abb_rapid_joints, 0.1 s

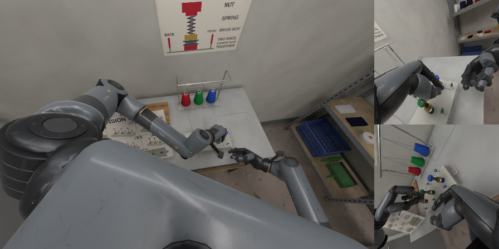R joints -15 39 -16 104 104 -65 33, 340 -124 118, -40 92 4, 67 32 -67, 5, tips 17 32 123, 25 61 125, 6 44 75, -13 40 66. L joints 47 44 -102 119 -13 -60 114, 389 -49 132, 6 -28 -96, -96 24 -13, 0, tips 16 -42 123, 24 -51 125, 6 -44 69, -13 -41 61. Torso joints 856. Base. Head 22 62. Camera 110 24 742, 44 17 -88, 37 -93 0
T_ROB_R: MoveAbsJ [-14.7,38.9,-15.8,104.1,103.9,-65.1,33.2], vmax, fine, tool0;
T_ROB_R: g_MoveTo 4.6;
T_ROB_R: Set_thumb [17.1,31.5,123.2];
T_ROB_R: Set_index [24.8,61.4,124.9];
T_ROB_R: Set_middle [5.6,43.8,74.8];
T_ROB_R: Set_ring [-13.1,40.4,66.4];
T_ROB_L: MoveAbsJ [47.4,44.0,-101.6,119.3,-13.2,-60.0,114.0], vmax, fine, tool0;
T_ROB_L: g_MoveTo 0.0;
T_ROB_L: Set_thumb [16.0,-42.3,123.0];
T_ROB_L: Set_index [23.8,-50.9,124.8];
T_ROB_L: Set_middle [5.6,-43.8,69.3];
T_ROB_L: Set_ring [-13.3,-41.3,61.1];
Set_torso [856.0];
Set_base [0.0,0.0,0.0];
Set_head [21.7,62.0];

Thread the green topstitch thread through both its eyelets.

T_ROB_R: MoveAbsJ [-16.4,40.1,-17.6,106.6,101.1,-61.4,43.9], vmax, fine, tool0;
T_ROB_R: g_MoveTo 4.8;
T_ROB_R: Set_thumb [17.1,31.3,123.2];
T_ROB_R: Set_index [24.8,61.5,124.7];
T_ROB_R: Set_middle [5.6,43.8,74.9];
T_ROB_R: Set_ring [-13.3,40.4,66.5];
T_ROB_L: MoveAbsJ [52.6,42.4,-103.9,119.6,-7.1,-61.8,105.8], vmax, fine, tool0;
T_ROB_L: Set_thumb [16.9,-44.7,122.4];
T_ROB_L: Set_index [23.1,-47.7,123.5];
T_ROB_L: Set_middle [5.6,-43.8,69.2];
T_ROB_L: Set_ring [-13.2,-41.3,61.0];
